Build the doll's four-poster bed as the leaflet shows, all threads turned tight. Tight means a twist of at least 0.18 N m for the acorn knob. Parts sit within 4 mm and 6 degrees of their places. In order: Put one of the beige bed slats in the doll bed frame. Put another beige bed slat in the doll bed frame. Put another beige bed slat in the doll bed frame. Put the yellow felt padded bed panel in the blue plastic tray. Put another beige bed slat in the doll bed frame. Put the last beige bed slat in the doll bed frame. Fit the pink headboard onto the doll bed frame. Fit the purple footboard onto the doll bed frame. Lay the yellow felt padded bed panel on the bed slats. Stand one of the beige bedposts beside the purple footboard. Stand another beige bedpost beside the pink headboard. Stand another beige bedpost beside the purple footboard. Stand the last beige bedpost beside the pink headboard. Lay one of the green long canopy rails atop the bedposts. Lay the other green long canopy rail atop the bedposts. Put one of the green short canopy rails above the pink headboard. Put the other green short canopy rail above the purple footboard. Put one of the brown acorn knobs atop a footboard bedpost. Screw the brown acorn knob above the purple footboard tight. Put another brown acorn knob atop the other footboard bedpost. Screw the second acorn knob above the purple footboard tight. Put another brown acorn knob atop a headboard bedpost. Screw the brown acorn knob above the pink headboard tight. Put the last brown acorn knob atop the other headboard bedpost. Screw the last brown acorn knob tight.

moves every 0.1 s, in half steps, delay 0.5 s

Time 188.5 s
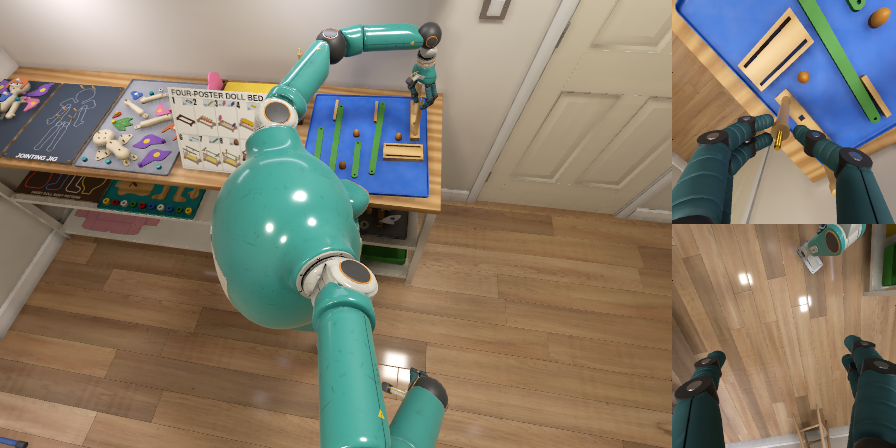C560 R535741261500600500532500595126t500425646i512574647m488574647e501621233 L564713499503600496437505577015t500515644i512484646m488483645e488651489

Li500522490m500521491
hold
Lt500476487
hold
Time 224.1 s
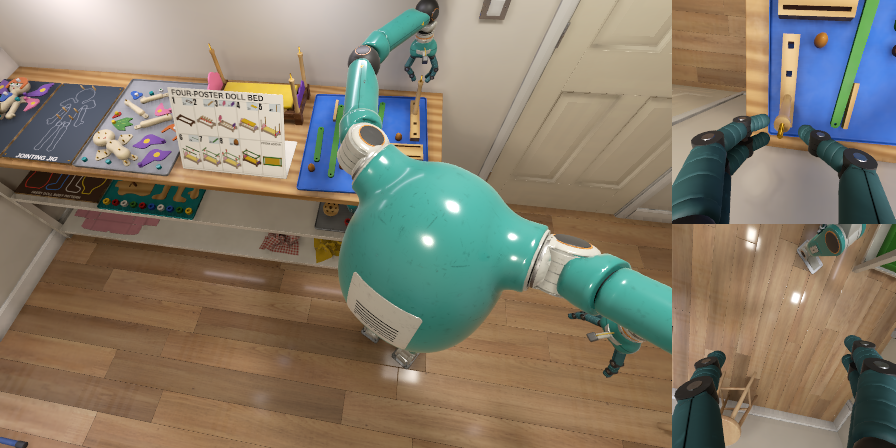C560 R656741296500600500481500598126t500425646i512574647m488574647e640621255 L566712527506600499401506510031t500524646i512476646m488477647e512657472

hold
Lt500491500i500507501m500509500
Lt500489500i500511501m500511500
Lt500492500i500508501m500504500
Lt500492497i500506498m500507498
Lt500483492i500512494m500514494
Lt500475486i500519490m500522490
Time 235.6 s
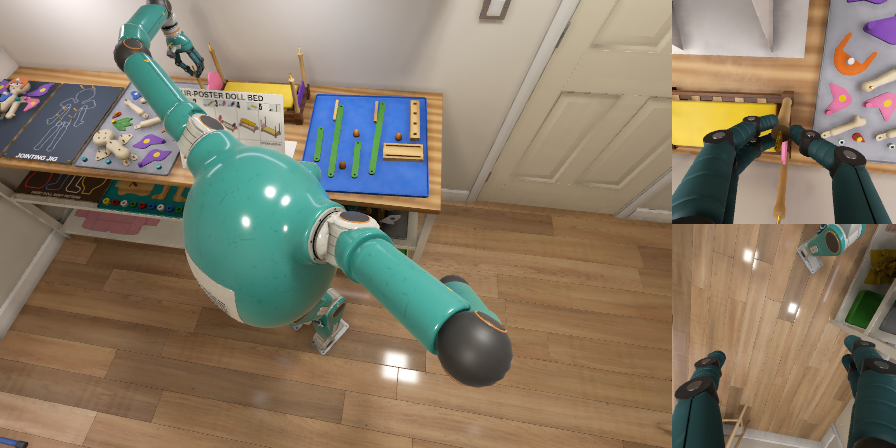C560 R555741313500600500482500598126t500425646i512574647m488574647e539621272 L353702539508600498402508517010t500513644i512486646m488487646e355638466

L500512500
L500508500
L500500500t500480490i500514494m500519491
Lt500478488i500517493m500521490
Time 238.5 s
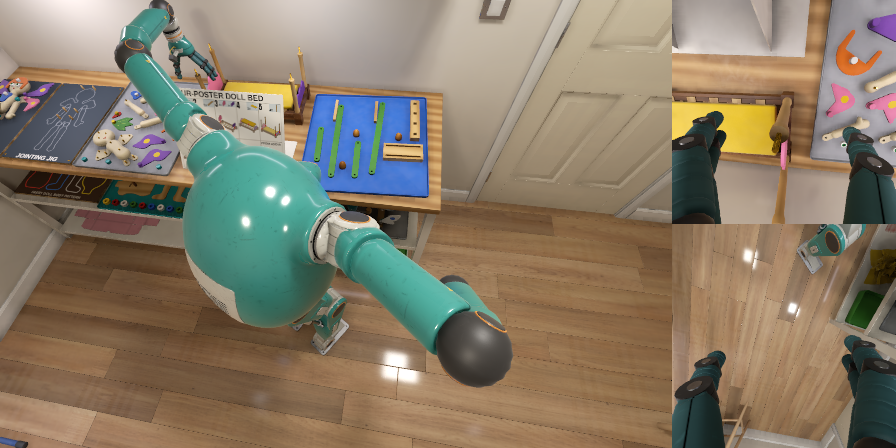C560 R555741313500600500482500598126t500425646i512574647m488574647e539621272 L354705539508600498402508517126t500575645i512426647m488426647e355639466

Lt500494500i500511500m500510500
Lt500494500i500512500m500511500
Lt500493500i500511497m500511499
Lt500493500i500511493m500511496
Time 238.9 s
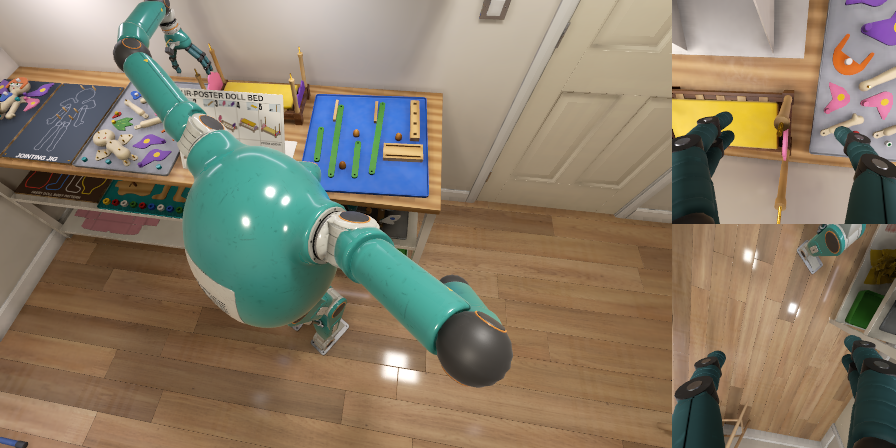C560 R555741313500600500482500598126t500425646i512574647m488574647e539621272 L354693539508600498402508517105t500562646i512440647m488439647e355637466

Lt500492500i500512487m500511490 B498501494
Lt500492498i500512486m500513484 B495504482
Lt500491495i500511490m500511487 B491508467
Lt500491491i500511495m500510492 B487511454
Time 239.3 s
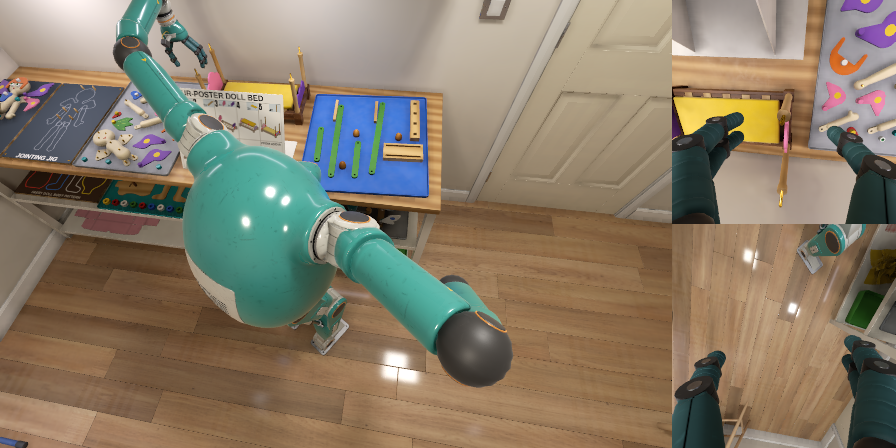C560 R555741313500600500482500598126t500425646i512574647m488574647e539621272 L354691539508600498402508517084t500554646i512454646m488452647e355637466

Lt500490489i500509499m500510498 B484513443
Lt500488488i500505500m500505500 B482515434
Lt500490492i500503500m500505500 B481517429
Lt500492496 B481517427
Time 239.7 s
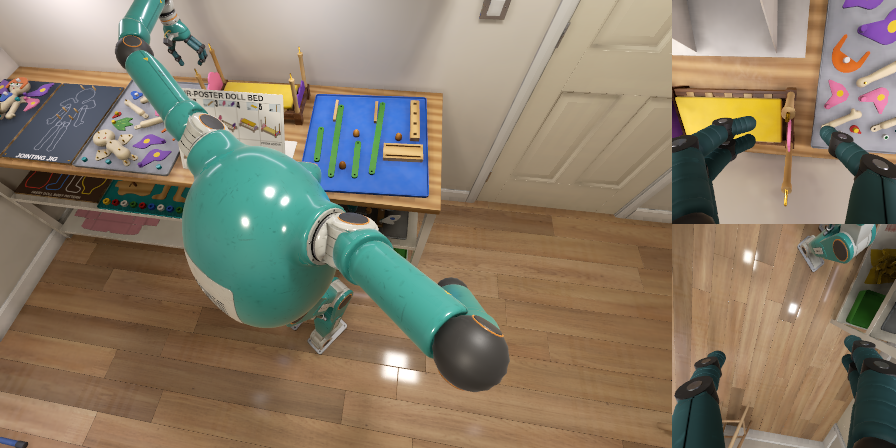C560 R552742308500600500485500599126t500425646i512574647m488574647e532621267 L359691542508600498403508521062t500546645i512468633m488466635e358637470

Lt500494499 B481517429
Lt500495500i500501500 B482516434
Lt500495500 B485514442
Lt500494498i500503499m500502499 B488511453
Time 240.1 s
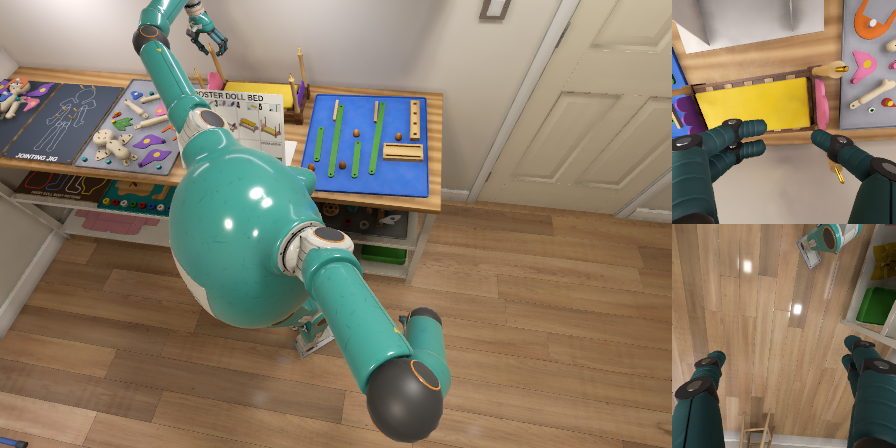C560 R531741289500600500503500600126t500425646i512574647m488574647e502621251 L383691554507600496408508538039t500533632i512477631m488476631e370637484

Lt500500499i500501500m500501500 B491507466
Lt500501500 B494504480
Lt500501501i500499500
Lt500500501
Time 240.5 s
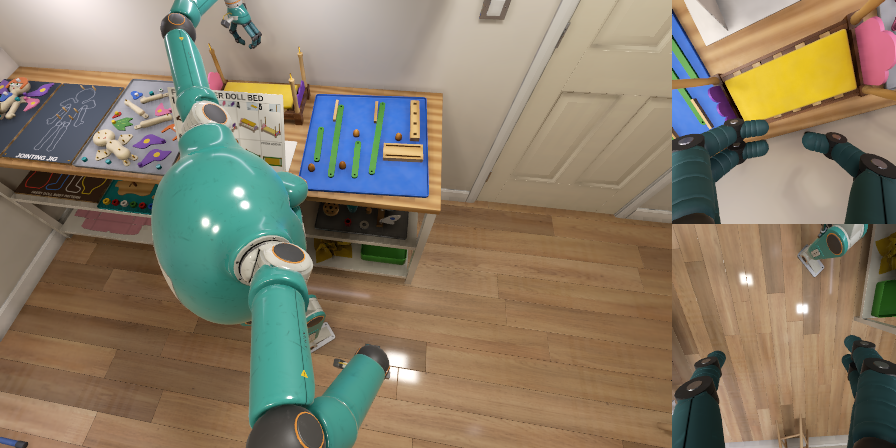C560 R503741273500600500524500597126t500425646i512574647m488574647e468621241 L413691562506600495418508556031t500525630i512478631m488477631e386637496

hold
hold
hold
L524508485500518500500
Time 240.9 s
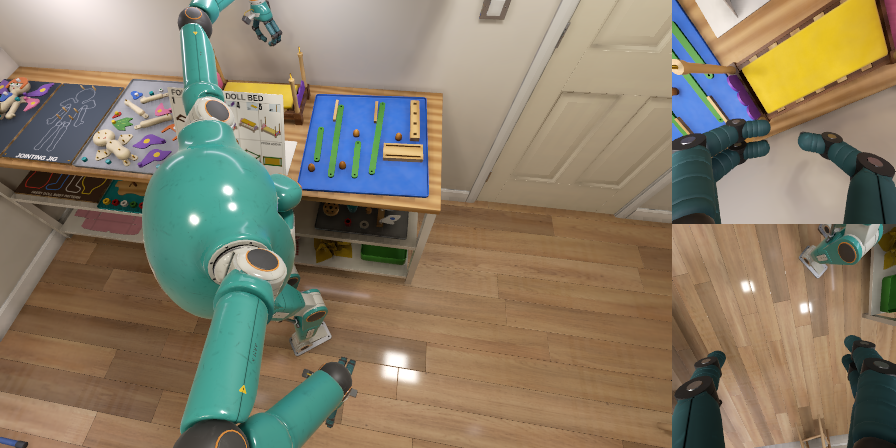C560 R490741267500600500533500595126t500425646i512574647m488574647e456621239 L426691564506600494423508563028t500523629i512479631m488478630e392637499

L550520467500538500500
L575530450500554497500
L591534441500566497500
L597538436500572497500
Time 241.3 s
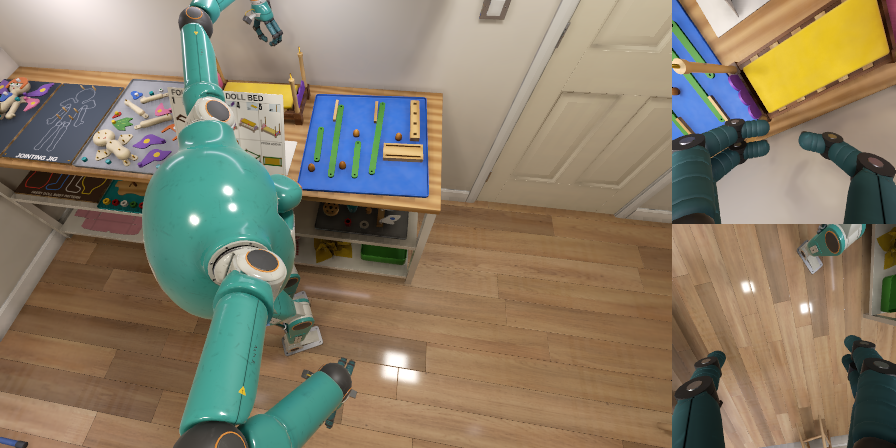C560 R491741267500600500532500595126t500425646i512574647m488574647e457621239 L426691564506600494423508563028t500523630i512478630m488478631e391637499

L600540437500574497500
L598546438500572497500
L597550439500570497500
L594554439501570494500
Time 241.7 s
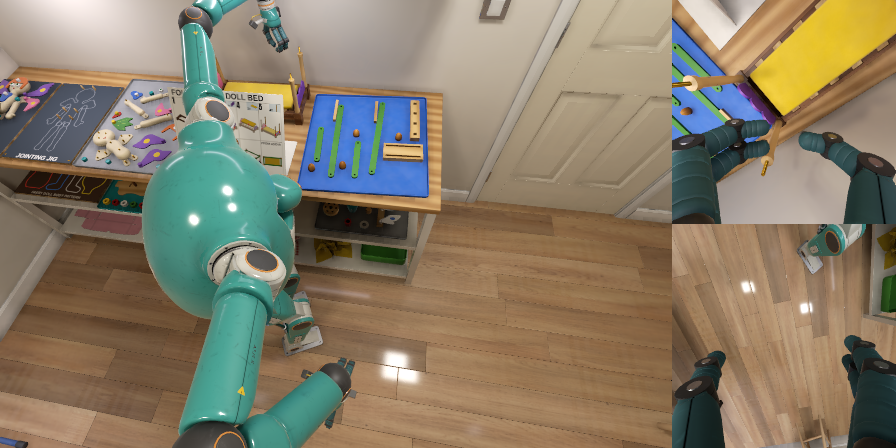C560 R490741267500600500532500595126t500425646i512574647m488574647e456621239 L438696556504600493446509584028t500523630i512478630m488478631e392637500

L594556439501570494500
L592558440502568496500
L592558440503568498500
L592556440503568498500e575538496
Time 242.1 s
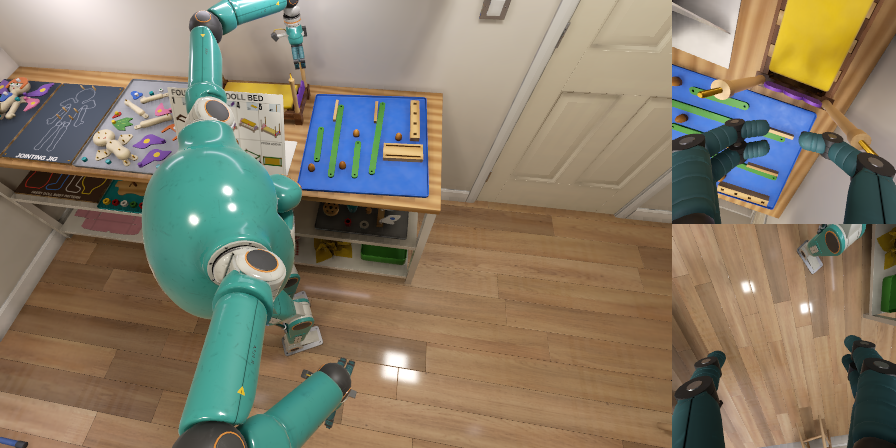C560 R490741267500600500532500595126t500425646i512574647m488574647e456621239 L462707540501600491505509600028t500523630i512478630m488478631e401644502

L592556440504568495500
L594556441504568495500
L592558440505568496500
L594558439505568496500
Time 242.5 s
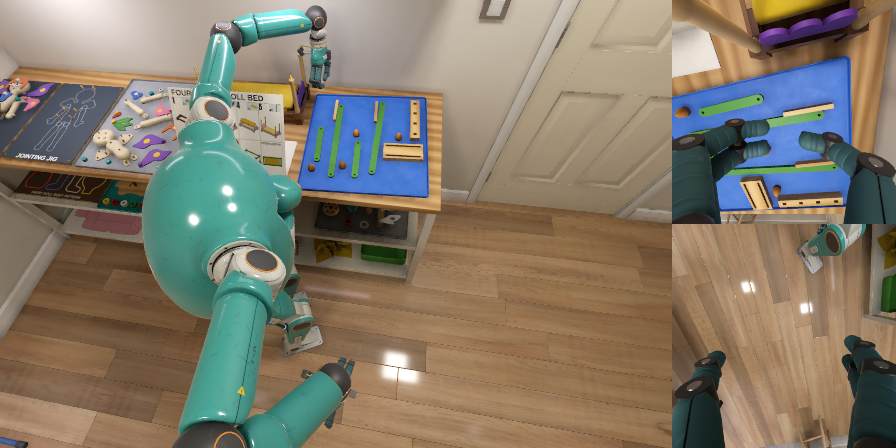C560 R490741267500600500532500595126t500425646i512574647m488574647e456621239 L480718529499600492549507587028t500523630i512478630m488478631e415653504

L592558440504568495500
L589558442504566495500
L584558446505562496500
L561554458505546496500
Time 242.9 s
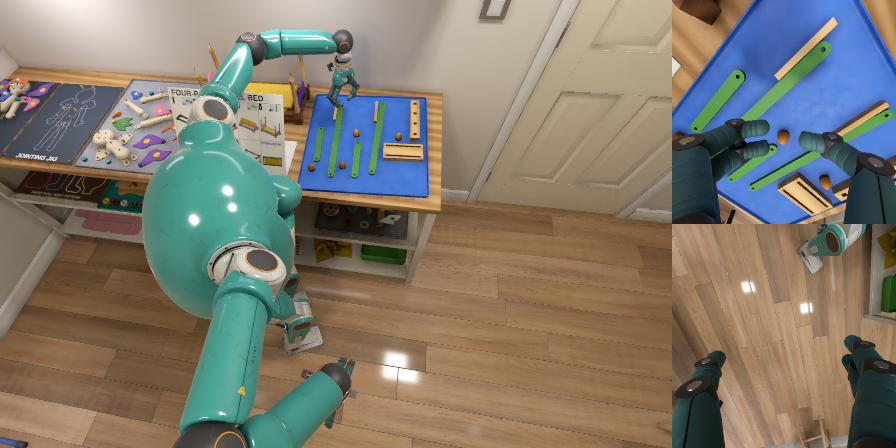C560 R490741267500600500532500595126t500425646i512574647m488574647e456621239 L500731516498600495586504551028t500523630i512478630m488478631e432663500

L538546474503528498500
L516528491502514499500
hold
hold
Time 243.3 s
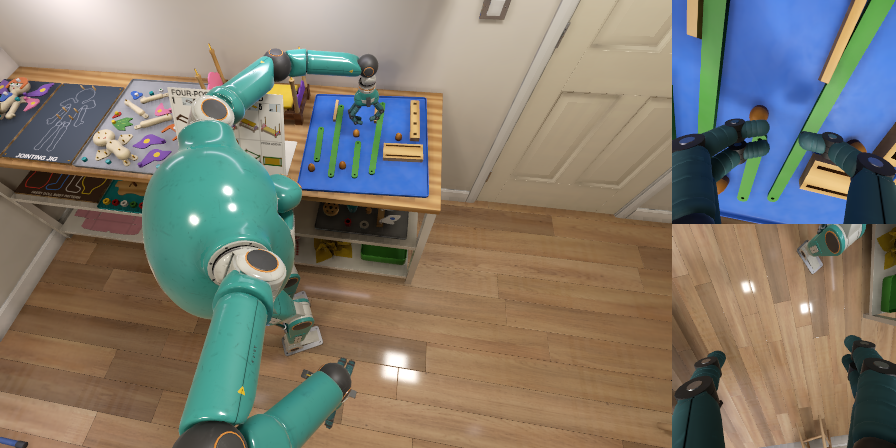C560 R490741267500600500532500595126t500425646i512574647m488574647e456621239 L520743503499600498600501503028t500523630i512478630m488478631e451672491

hold
L497522500
L496542501
L496534501500502500500
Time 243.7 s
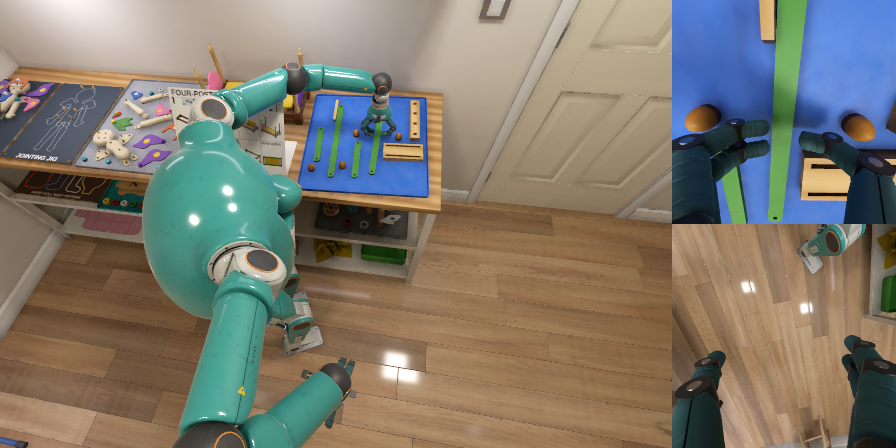C560 R490741267500600500532500595126t500425646i512574647m488574647e456621239 L528751498499600500599501484028t500523630i512478630m488478631e456675486

hold
hold
Lt500496500i500504500m500504500
Lt500495500m500505500
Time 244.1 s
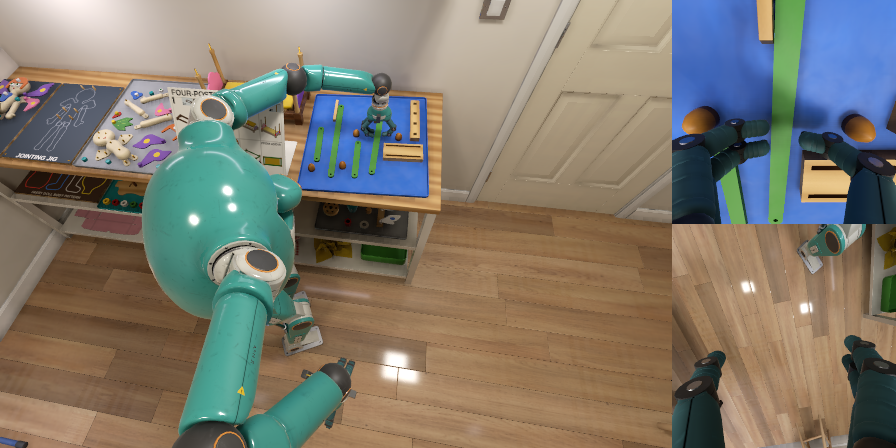C560 R490741267500600500532500595126t500425646i512574647m488574647e456621239 L527756498499600500599500484028t500523630i512478630m488478631e457677485

Li500505500
Lt500501500i500505500m500505500
Li500500501m500501500
Lt500494496i500505497m500505497
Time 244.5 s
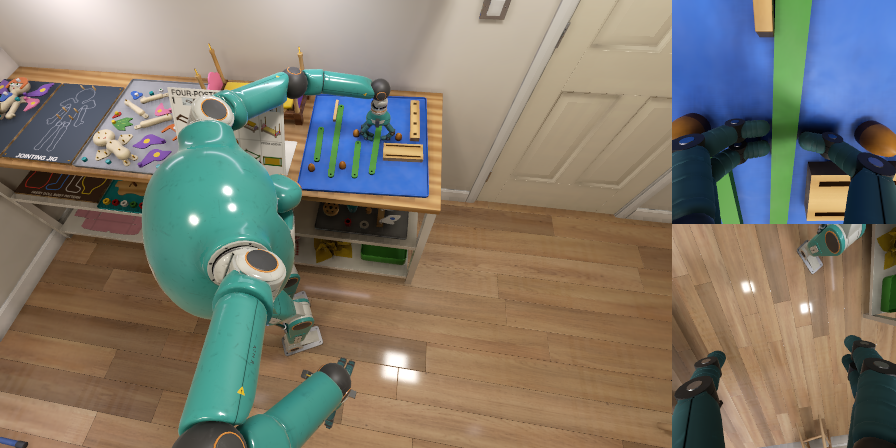C560 R490741267500600500532500595126t500425646i512574647m488574647e456621239 L527757498500600500599500483027t500523630i512478630m488479630e457678485

Lt500486492i500509495m500510495
Lt500481489i500513493m500514493
hold
Lt500483490i500514493m500515493
hold
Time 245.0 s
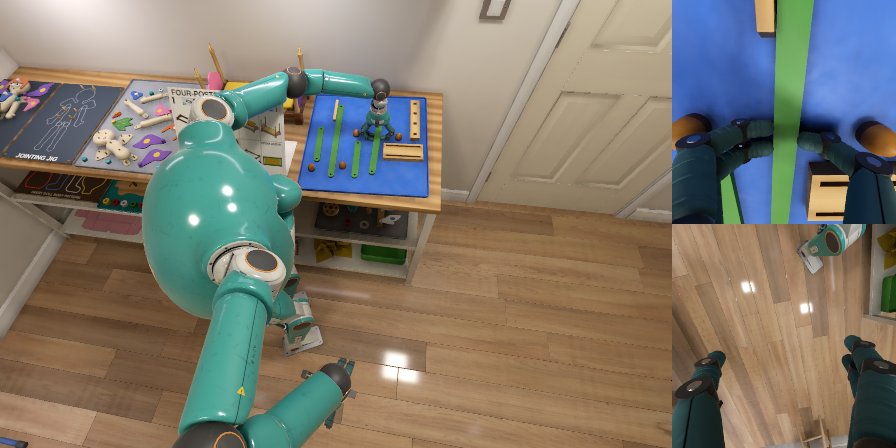C560 R490741267500600500532500595126t500425646i512574647m488574647e456621239 L527757499500600500599500483021t500521629i512483630m488483630e456678485

hold
L500498500
L498488501
L494462502500498500500
L486436505500494500500
L467414515500486500500
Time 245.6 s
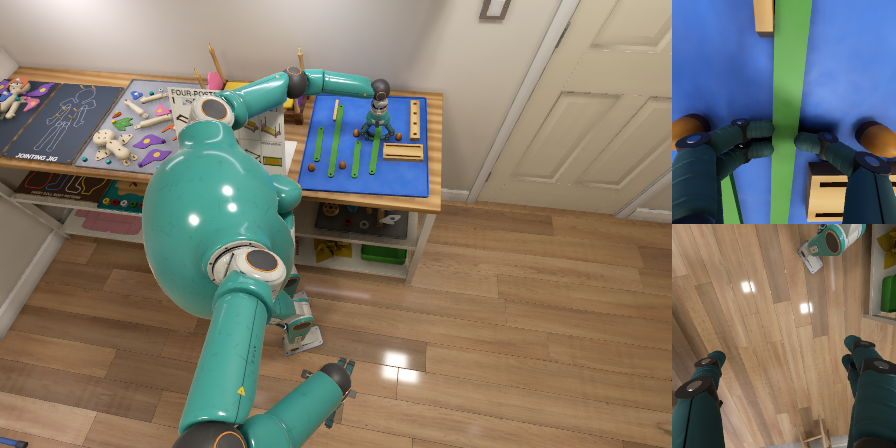C560 R490741267500600500532500595126t500425646i512574647m488574647e456621239 L527757499500600500599500483018t500519629i512483630m488483630e456678485

L447400523500480500500
L430400533500474500500
L421406535498470501500
L418410537498470501500
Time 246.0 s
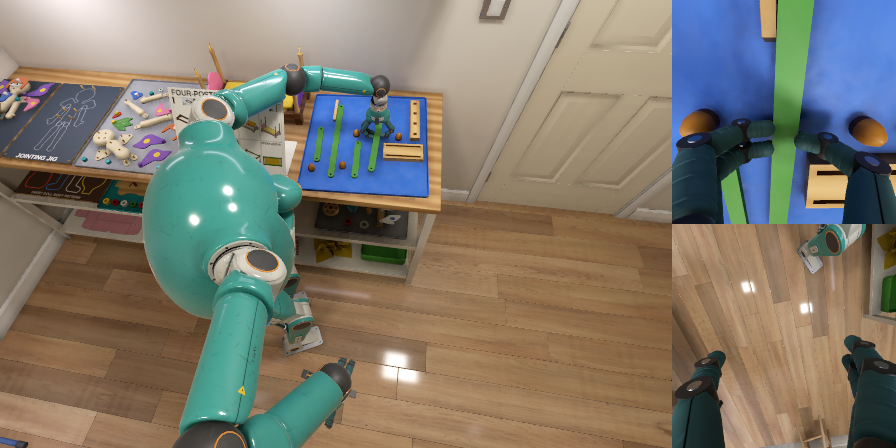C560 R490741267500600500532500595126t500425646i512574647m488574647e456621239 L525747499500600500599500486018t500519629i512483630m488483630e454674488

L418408537498470501500
L418408537498468501500
L419410536498468501500
L418412537500468500500
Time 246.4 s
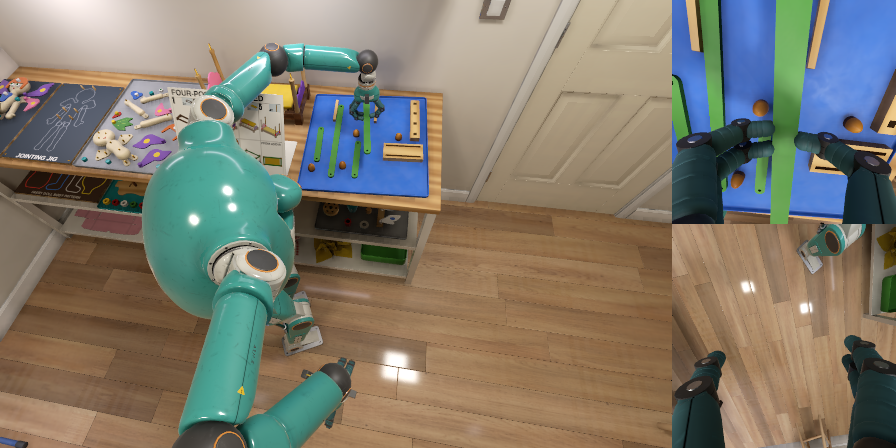C560 R490741267500600500532500595126t500425646i512574647m488574647e456621239 L512728505500600500600500504018t500519629i512483630m488483630e438662499

L415414540501468502500
L407426543500466503500
L401444545498462501500
L392468550498458501500
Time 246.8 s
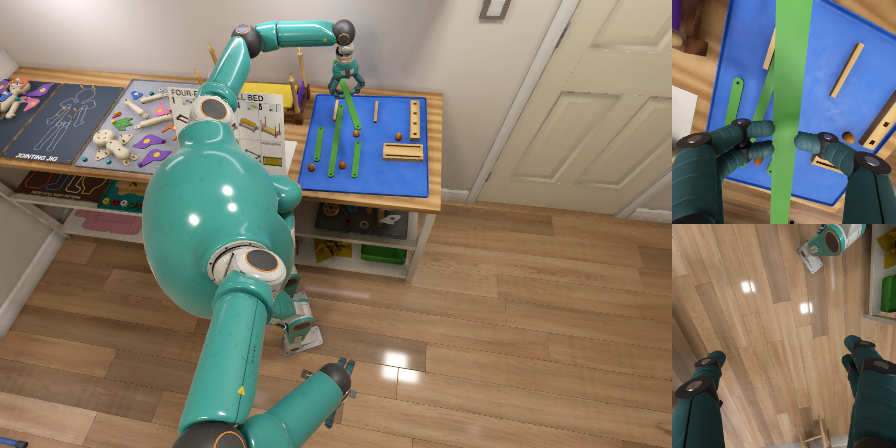C560 R490741267500600500532500595126t500425646i512574647m488574647e456621239 L492706514501600500595499530018t500519629i512483630m488483630e420650503

L386484552498456501500
L384496553500456500500
L384498553500456500500
L384500553498456501500
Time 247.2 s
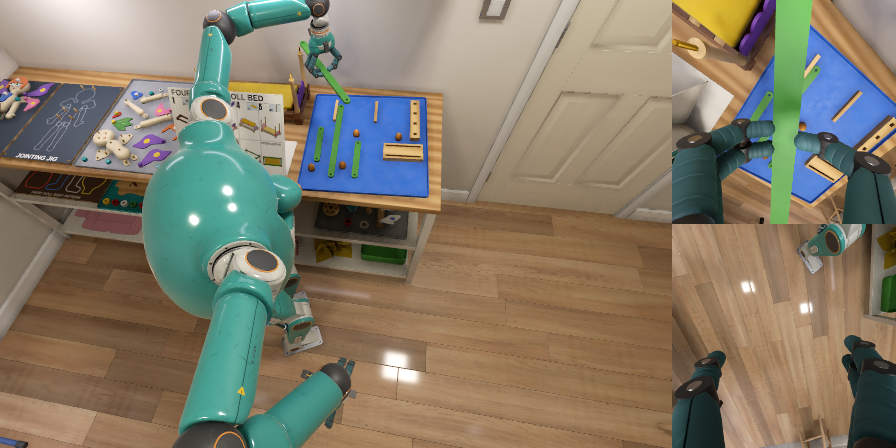C560 R490741267500600500532500595126t500425646i512574647m488574647e456621239 L474692522500600500586500551018t500519629i512483630m488483630e402639502

L384502553500454500500e450470468
L386504554501454502500
L387504553501456502500
L390506551500458500500
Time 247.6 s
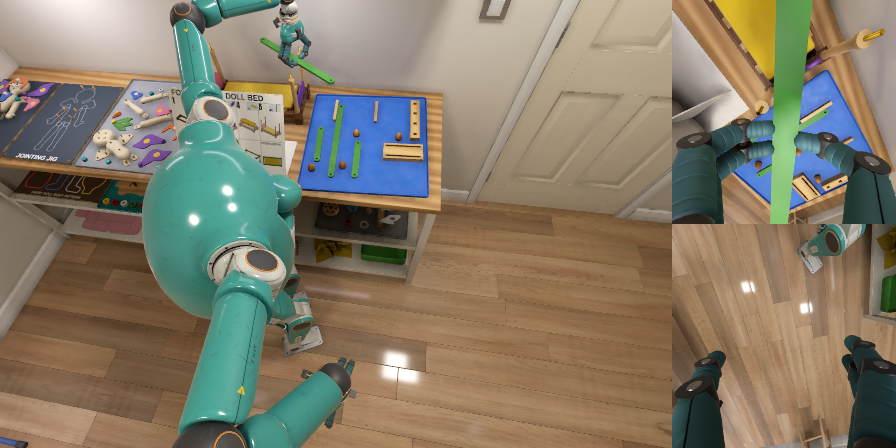C560 R490741267500600500532500595126t500425646i512574647m488574647e456621239 L448690534500600500564500577018t500519629i512483630m488483630e384630495

L401512545500462500500
L431524532501474502500
L463532518501486502500
L485522507498494501500
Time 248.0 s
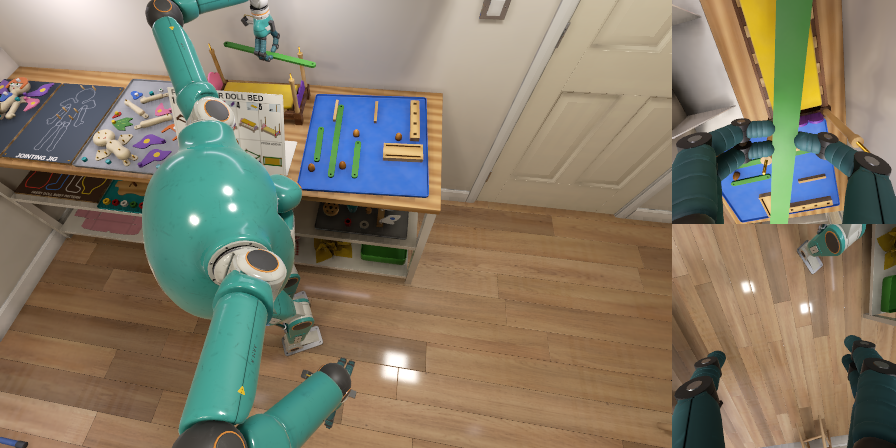C560 R490741267500600500532500595126t500425646i512574647m488574647e456621240 L423691545500600500535500594018t500519629i512483630m488483630e375624488

hold
hold
hold
hold
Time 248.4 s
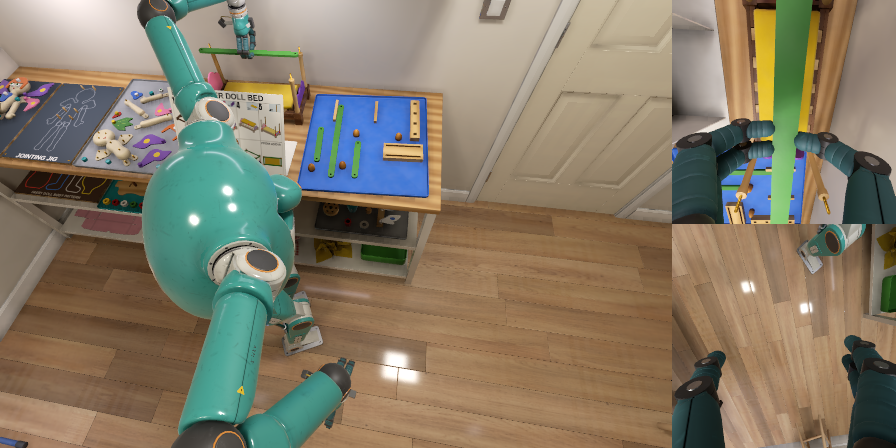C560 R490741267500600500532500595126t500425646i512574647m488574647e456621240 L407695552500600501515499599018t500519629i512483630m488483630e374623487

L503500520503500500500
L507500542
L509500551503500500500
L508500554
L508498554503500500500
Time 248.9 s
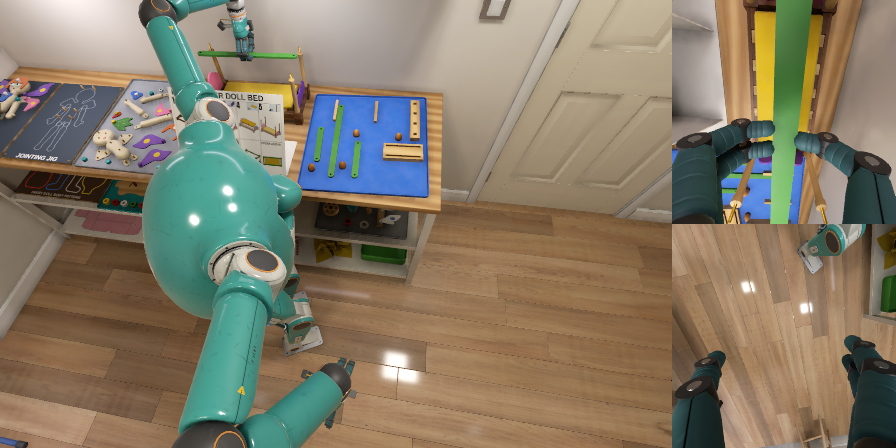C560 R490741267500600500532500595126t500425646i512574647m488574647e456621240 L407696553500600500514500599018t500519629i512483630m488483630e374623487

L509500551503500500500
L506504541503500500500
L505510529
L502506516503500500500
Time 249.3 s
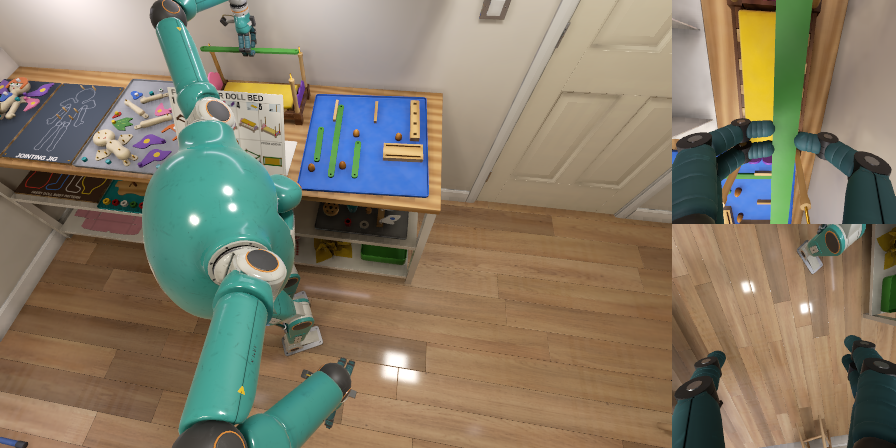C560 R490741267500600500532500595126t500425646i512574647m488574647e456621240 L408696563500600502514498599018t500519629i512483630m488483630e380629493

hold
hold
L500500500
L500502500
